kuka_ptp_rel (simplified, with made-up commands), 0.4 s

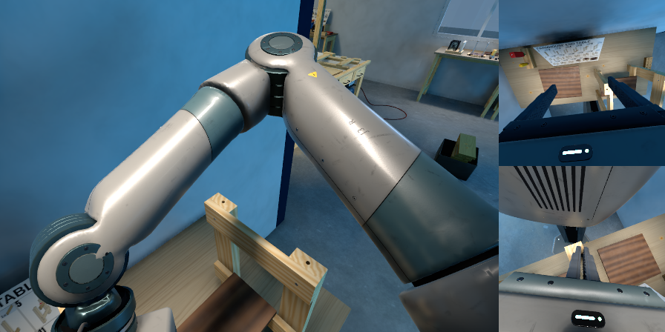R joints 105 -2 -98 128 125 -57 117, 182 88 492, -50 0 -86, 0 100 0, 6. L joints 134 63 -101 107 118 -111 -102, 470 400 724, 0 0 -100, 51 -86 0, 128. Torso joints 905. Base. Head -18 37. Camera 138 -23 923, 75 -25 -61, -31 -95 0

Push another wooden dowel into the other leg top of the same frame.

R: PTP_REL {A1 -0.65, A2 -0.21, A3 -0.94, A4 -0.01, A5 -0.98, A6 0.52, A7 0.01}
R: GRIP(21.2)
